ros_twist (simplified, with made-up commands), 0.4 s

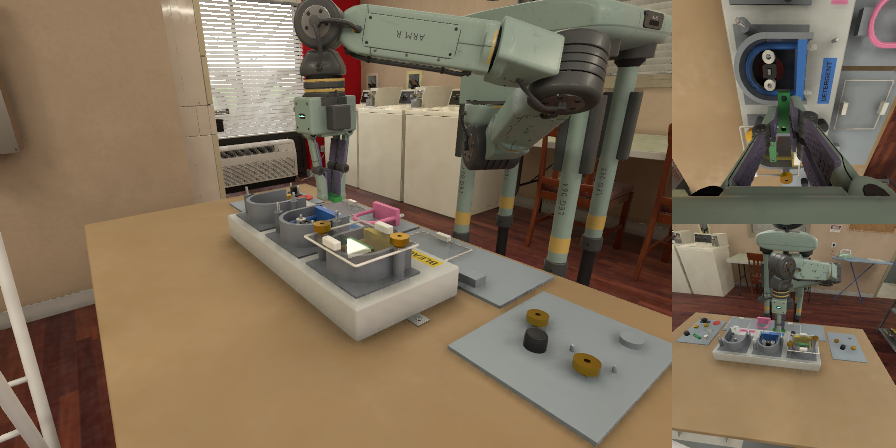R 707 -2 147, -1 0 -100, -100 6 1, 13. Base. Camera 1073 501 309, -56 -75 -34, -79 61 -3

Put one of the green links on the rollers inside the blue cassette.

twist: {linear: {x: 0.041, y: -0.100, z: -0.051}, angular: {x: 0.00, y: 0.00, z: 0.00}}
gripper: {position: 0.007}
cmd_vel: {linear: {x: 0.000, y: 0.000}, angular: {z: 0.000}}
